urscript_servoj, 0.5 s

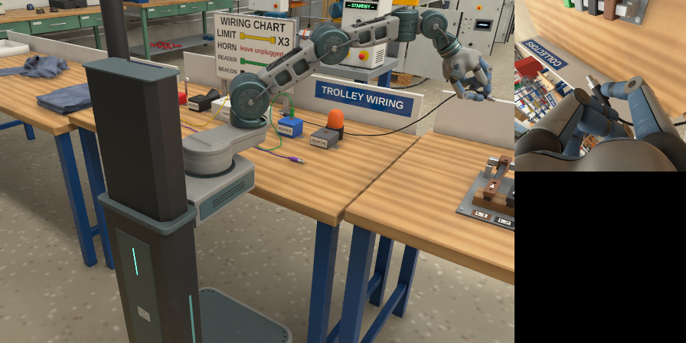R joints 8 40 51 36 13 50 -115, 638 -572 1111, 34 -60 -72, 65 71 -28, 0, tips 0 22 127, 15 0 156, 0 -18 95, -14 0 156. Torso joints 595. Base. Camera -718 -719 1468, 73 51 -46, 58 -82 0
servoj([0.1483, 0.6925, 0.8817, 0.6261, 0.2323, 0.8649, -2.0144])
rq_move(255)
set_thumb([0.000, 0.022, 0.127])
set_index([0.015, 0.000, 0.156])
set_middle([0.000, -0.018, 0.095])
set_ring([-0.014, 0.000, 0.156])
set_torso([0.595])
set_base([0.000, 0.000, 0.0000])

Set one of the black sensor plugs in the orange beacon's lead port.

servoj([-0.2980, 1.3620, 0.6471, 1.1364, -0.2887, 0.4996, -1.3877])
set_thumb([0.000, 0.029, 0.120])
set_index([-0.005, 0.000, 0.144])
set_middle([0.000, -0.023, 0.097])
set_ring([0.005, 0.000, 0.144])
set_base([0.000, 0.000, 0.0005])
